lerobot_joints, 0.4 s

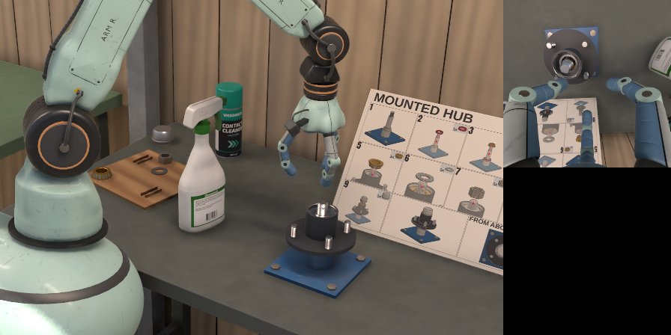R joints 41 16 110 7 48 -103, 328 -287 182, 0 1 -100, 53 85 1, 66, tips 0 -41 146, 36 21 146, -36 21 146. Torso joints 279. Base. Camera -923 -937 856, 76 48 -43, 54 -84 2
{"j1.pos": 41.0, "j2.pos": 16.0, "j3.pos": 110.4, "j4.pos": 7.1, "j5.pos": 48.2, "j6.pos": -103.2, "grip.pos": 47, "thumb_x.pos": 0.0, "thumb_y.pos": -40.8, "thumb_z.pos": 145.9, "index_x.pos": 35.6, "index_y.pos": 21.0, "index_z.pos": 146.2, "middle_x.pos": -35.6, "middle_y.pos": 20.7, "middle_z.pos": 146.4, "t1.pos": 278.7, "forward.pos": 0.0, "left.pos": 0.0, "turn_left.pos": 0.0}

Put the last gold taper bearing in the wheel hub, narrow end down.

{"j1.pos": 28.5, "j2.pos": 17.6, "j3.pos": 108.6, "j4.pos": 6.6, "j5.pos": 47.5, "j6.pos": -97.1, "grip.pos": 47, "thumb_x.pos": 0.0, "thumb_y.pos": -40.8, "thumb_z.pos": 146.9, "index_x.pos": 35.1, "index_y.pos": 20.9, "index_z.pos": 146.1, "middle_x.pos": -35.4, "middle_y.pos": 20.5, "middle_z.pos": 146.5, "t1.pos": 278.7, "forward.pos": -0.1, "left.pos": 0.1, "turn_left.pos": 0.0}
